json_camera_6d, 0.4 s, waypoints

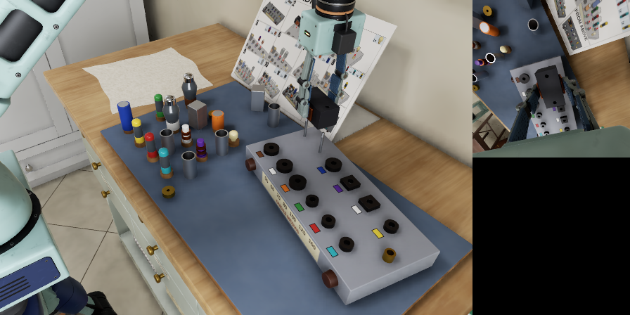R 165 -111 774, 0 75 66, 92 -26 30, 55. Base. Camera 600, 0 -75 -66
{"arm": {"position": [0.165, -0.111, 0.774], "rotation": [-0.396, -0.611, 0.686, 0.918, -0.261, 0.298], "gripper": 0.055}, "base": [0.000, 0.000, 0.000]}

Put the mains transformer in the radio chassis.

{"arm": {"position": [0.166, -0.102, 0.780], "rotation": [-0.404, -0.608, 0.683, 0.915, -0.266, 0.304], "gripper": 0.046}, "base": [0.000, 0.000, 0.000]}
